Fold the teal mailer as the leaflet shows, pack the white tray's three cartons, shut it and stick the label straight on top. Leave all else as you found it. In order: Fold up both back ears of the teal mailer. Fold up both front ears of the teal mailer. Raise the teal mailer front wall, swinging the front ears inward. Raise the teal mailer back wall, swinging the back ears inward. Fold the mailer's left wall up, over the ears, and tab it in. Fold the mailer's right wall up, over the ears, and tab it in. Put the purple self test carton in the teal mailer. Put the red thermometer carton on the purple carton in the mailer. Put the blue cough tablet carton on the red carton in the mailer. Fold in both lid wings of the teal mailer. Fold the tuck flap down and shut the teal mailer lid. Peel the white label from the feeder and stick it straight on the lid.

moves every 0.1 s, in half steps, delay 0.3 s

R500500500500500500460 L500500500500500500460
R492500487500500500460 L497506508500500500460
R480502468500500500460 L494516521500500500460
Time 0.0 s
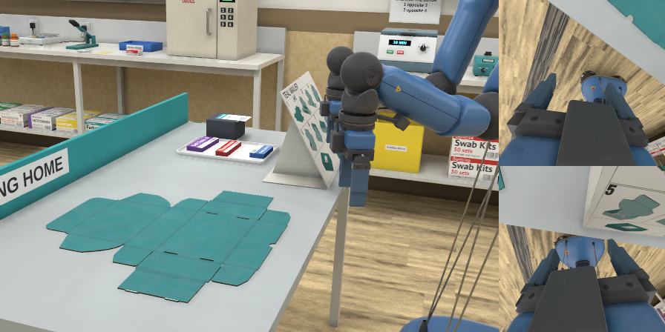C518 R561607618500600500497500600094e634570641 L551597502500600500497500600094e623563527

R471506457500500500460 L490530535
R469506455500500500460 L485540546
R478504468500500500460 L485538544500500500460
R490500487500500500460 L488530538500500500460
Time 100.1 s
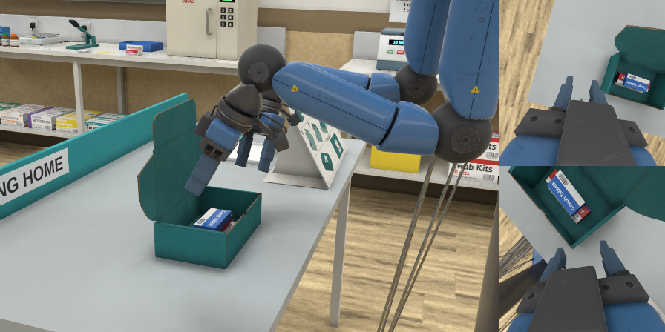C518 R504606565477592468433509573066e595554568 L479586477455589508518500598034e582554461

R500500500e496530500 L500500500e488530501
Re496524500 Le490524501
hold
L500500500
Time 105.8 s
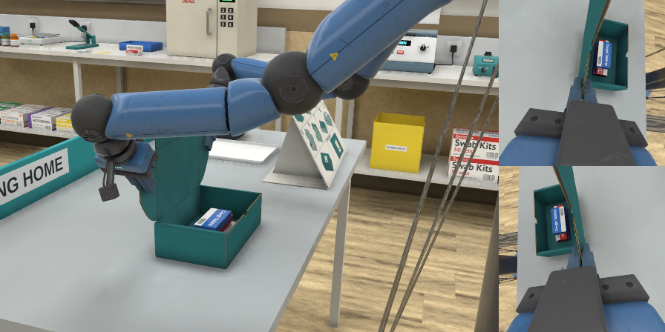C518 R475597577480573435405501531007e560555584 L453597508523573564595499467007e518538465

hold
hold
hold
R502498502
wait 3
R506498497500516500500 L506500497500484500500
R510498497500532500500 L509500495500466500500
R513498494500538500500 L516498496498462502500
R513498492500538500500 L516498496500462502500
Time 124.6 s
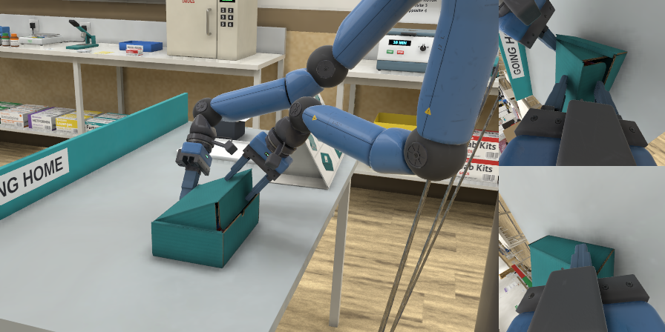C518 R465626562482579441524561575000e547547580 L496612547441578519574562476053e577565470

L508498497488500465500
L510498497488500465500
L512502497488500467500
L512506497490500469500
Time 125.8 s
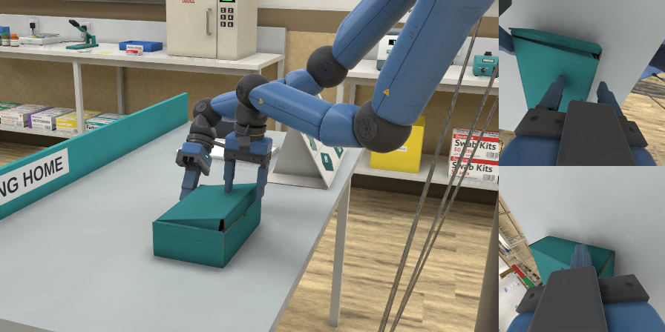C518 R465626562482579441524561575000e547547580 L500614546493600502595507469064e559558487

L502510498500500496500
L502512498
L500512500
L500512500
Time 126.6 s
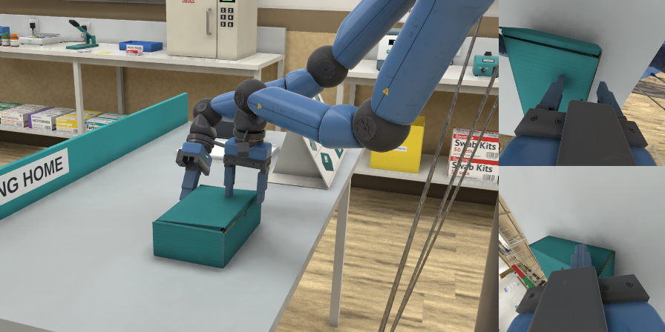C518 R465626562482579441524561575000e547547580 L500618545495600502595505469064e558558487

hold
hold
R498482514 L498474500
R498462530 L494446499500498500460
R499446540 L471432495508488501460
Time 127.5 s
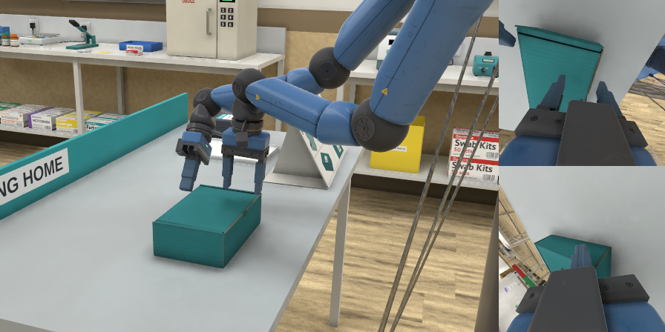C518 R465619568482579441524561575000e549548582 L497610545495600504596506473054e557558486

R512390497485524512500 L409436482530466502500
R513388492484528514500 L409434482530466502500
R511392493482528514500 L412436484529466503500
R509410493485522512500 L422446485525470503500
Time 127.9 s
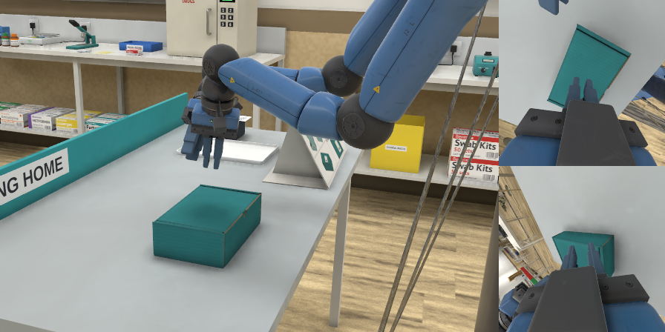C518 R466599573473575440527566570024e558553582 L479595542490597523599511498004e549556484

R505432495489516509500 L436458487520476502500
R502462496493510505500 L465476492510488501500
L490492499502496502500
R500498500
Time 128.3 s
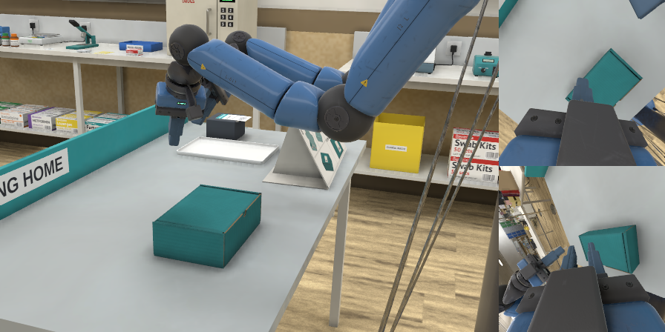C518 R469576572454565440533576557024e568558580 L460581538480589540596510525000e540552481

hold
hold
hold
L500500498 B500499500
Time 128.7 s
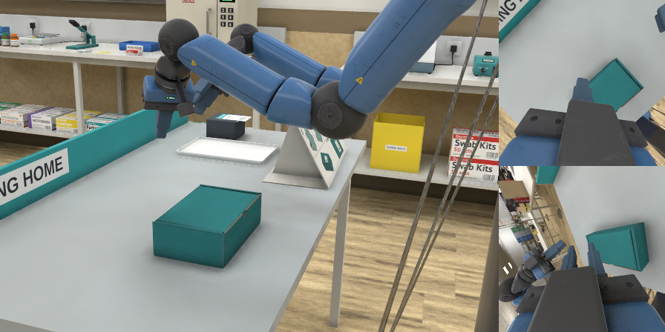C518 R469571571450562440534578553024e569559579 L455578537477587543594509532000e538551481

B500495499
B501488497
B501482496
B501476495
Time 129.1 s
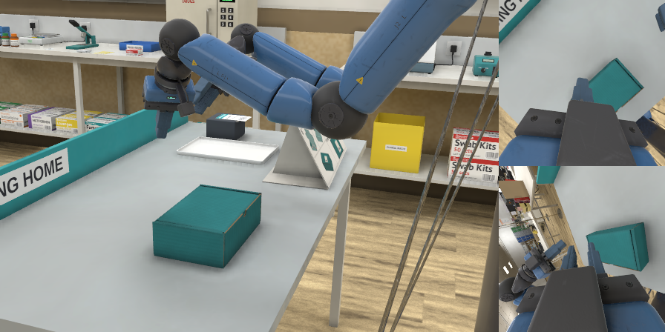C518 R469571572450562440534578553024e569559580 L455578537477587543594510532000e538551481

B501471494
B501466493
B501461492
B502457491
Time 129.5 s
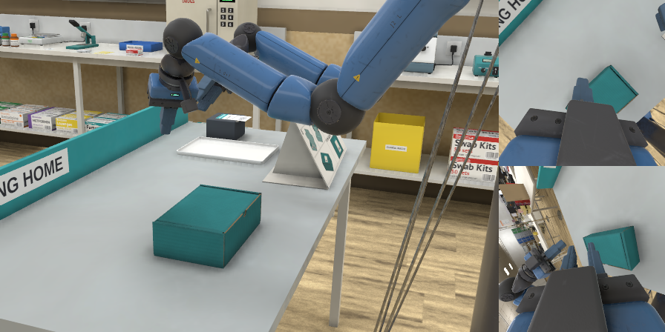C518 R471571582450562440534578552024e571559587 L456578548477587543595510530000e539551489

B502453490
B502449489
B502446488
B502443487
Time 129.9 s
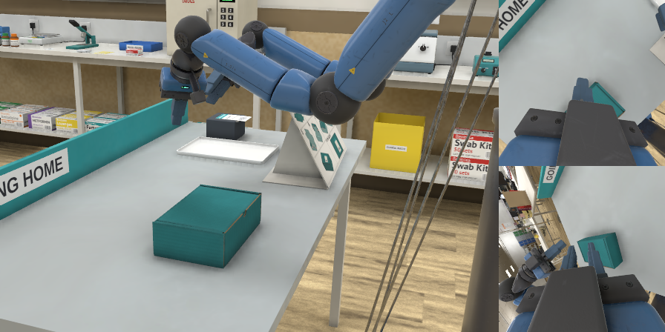C518 R475571604448562442536578552024e575559605 L460578570478587544596510528000e541551508

B502441487
B502439487
B502438487
B502438486
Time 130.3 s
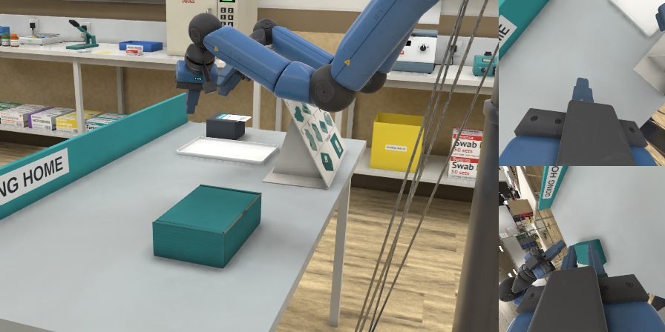C518 R482571634446562444538578550024e582559630 L465579600480587544597510524000e544551534

B502438486
B502439487
B502440487
B502441487
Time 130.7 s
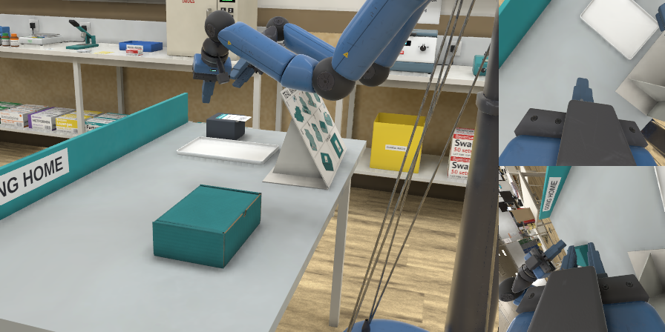C518 R491571667443562446540578548024e591559659 L473578634482587545597510520000e548551564

B502444488
B502447489
B502450489
B502454490
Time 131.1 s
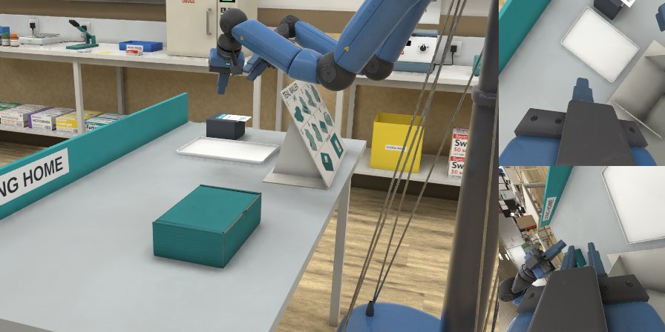C518 R502571698441562448542578547024e600559686 L482578666484587546598510516000e554551594

B502458491
B501463492
B501468493
B501473494
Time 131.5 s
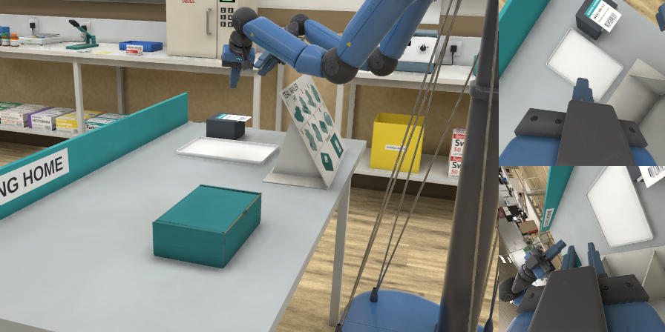C518 R511571723440562450543578545024e609559709 L490578692485587546599510513000e560551618

B501478495
B501484497
B501490498
hold
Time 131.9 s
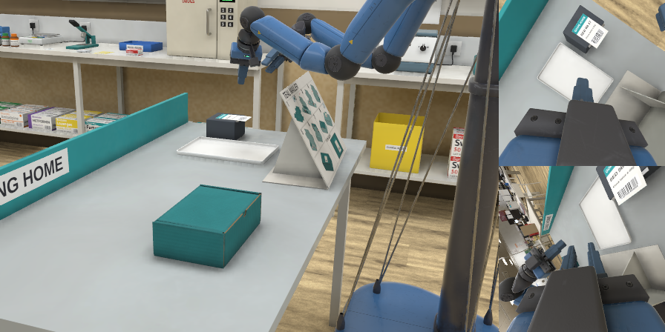C518 R517571739439562451544578544024e616559724 L496578708486587546599510511000e565551634

hold
hold
hold
hold
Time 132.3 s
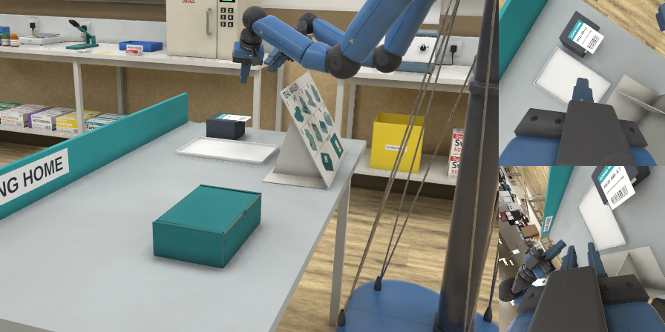C518 R518571743438562452544578544024e618559729 L497579712487588546599510510000e566551639

hold
R491520511496506504500
R480540518495514509500
R473558523492524515500
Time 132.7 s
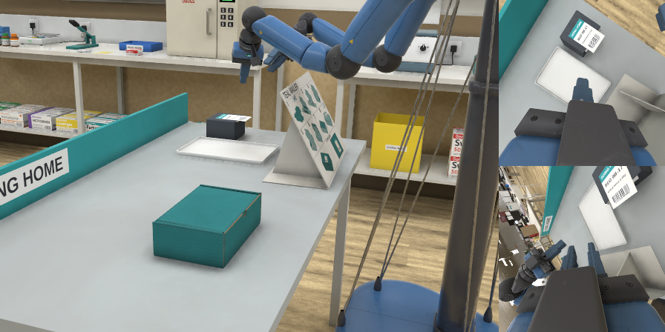C518 R518571742438562452544578544024e618559728 L497578711487587547599510510000e566551639

R469568526488530520500
R472566521486532522500
R480558516486534522500
R487548510486536522500
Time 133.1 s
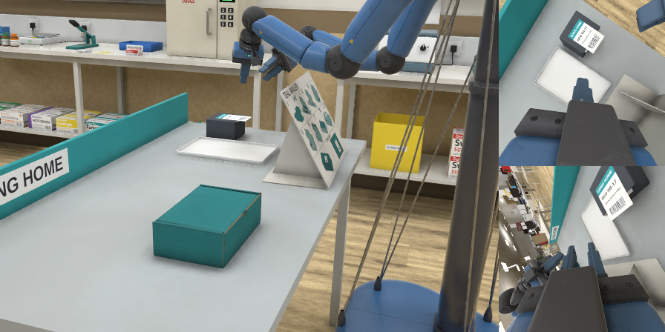C518 R513581747427554457543584534024e620560727 L497578712487587547599510510000e566551639

R492538503486536522500
R501528494486536520500
R507522487486536518500
R512516482486532518500
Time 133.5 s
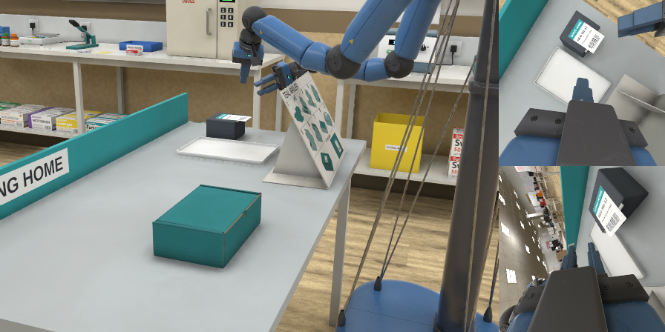C518 R509593750411537473534593515024e627563723 L497578712487587547599510510000e566551639

R516512482488528516500
R513508488493518509500
R505504495496508504500
hold
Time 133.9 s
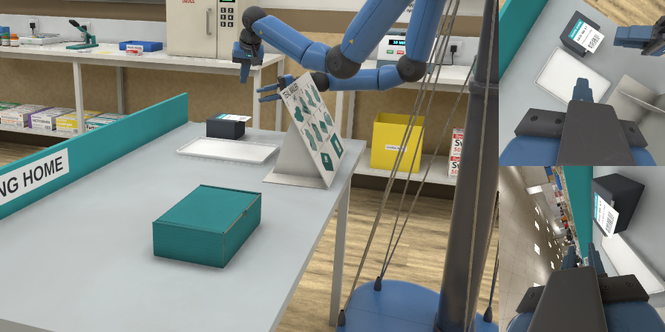C518 R511598747403523494523597497024e635565715 L497578712487587547599510510000e566551639

R500500498
hold
hold
hold
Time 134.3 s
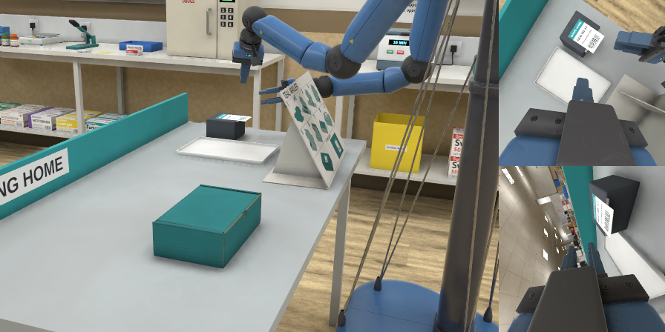C518 R512599746402519500519598493024e639565713 L497578712487587547599510510000e566551639

hold
R500498500
hold
R500498498
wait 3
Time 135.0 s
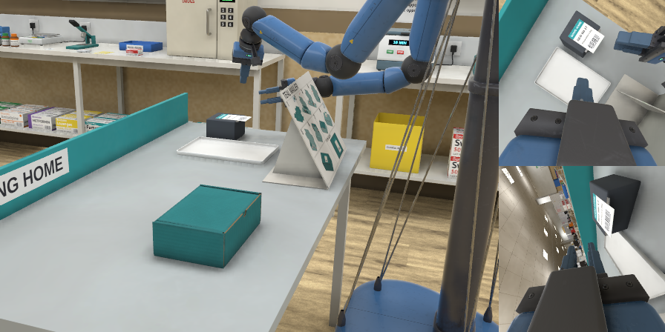C518 R512599746402519500519598493024e639565713 L497578712487587547599510510000e566551639

R496526502
R492554503
R488570503
R484576504502500498500
R473560509
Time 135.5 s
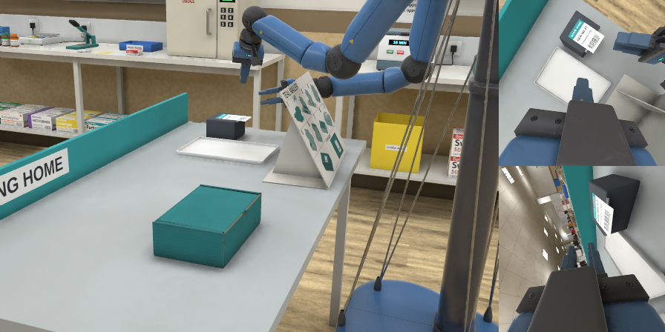C518 R511601746402520500519598493024e638565714 L497578712487587547599510510000e566551639

R463538514
R457520515
R461510513
R477502507
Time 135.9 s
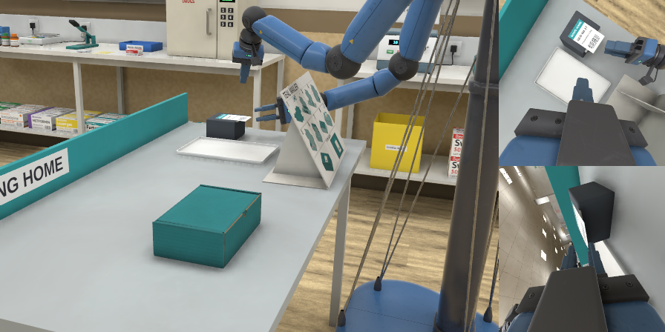C518 R507616747402520500520598494024e627563718 L497578712487587547599510510000e566551639

hold
hold
R502498500500500500476
hold
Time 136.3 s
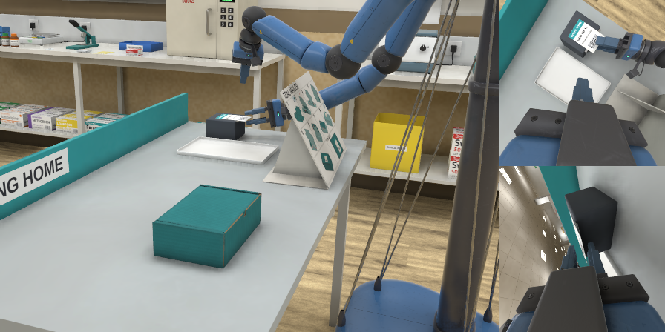C518 R499619750402520500520598494024e616559723 L497579712487587547599510510000e566551639

R500500500
hold
hold
hold
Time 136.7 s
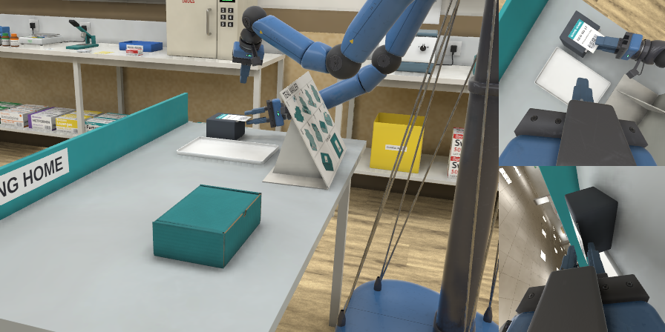C518 R500619750402520500520598494024e616559723 L497578712487587547599510510000e566551639

hold
hold
R506494497
R513480494
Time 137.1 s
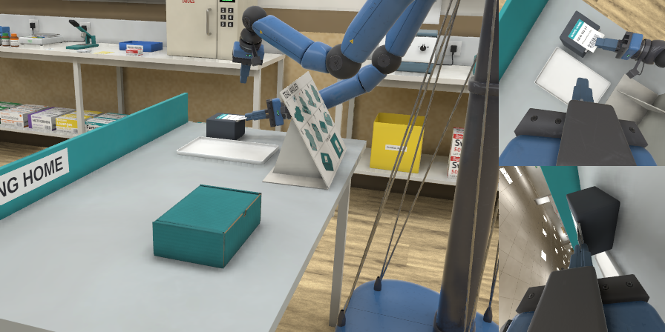C518 R499618750402519500519598494000e616559723 L497578712487587547599510510000e566551639

R525466491
R531450490
R527436491
R517422494
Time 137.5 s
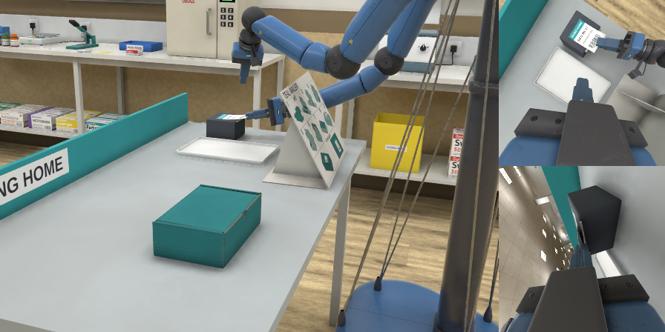C518 R500616749402520500520598494000e620561722 L496579712487587547599510510000e566551639

R506412497
R500404500
R498396500
R498392500
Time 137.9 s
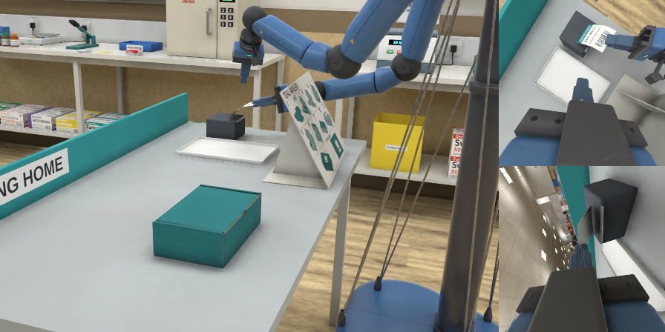C518 R506602748402520500520598494000e632564716 L497578712487587547599510510000e566551639

R498388500
R500388498
R504390498
R506394497
